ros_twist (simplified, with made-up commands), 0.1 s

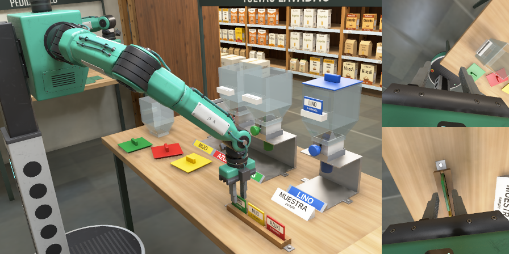R 392 -694 65, 2 0 -100, 100 -2 2, 28. L 424 359 361, 0 1 -100, 46 -89 -1, 60. Base. Camera -245 -1495 710, 48 80 -36, 84 -54 -8

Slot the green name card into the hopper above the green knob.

right_twist: {linear: {x: 0.001, y: 0.003, z: 0.003}, angular: {x: 0.00, y: 0.00, z: 0.00}}
right_gripper: {position: 0.000}
left_twist: {linear: {x: 0.000, y: 0.000, z: 0.000}, angular: {x: 0.00, y: 0.00, z: 0.00}}
left_gripper: {position: 0.060}
cmd_vel: {linear: {x: 0.000, y: 0.000}, angular: {z: 0.00}}
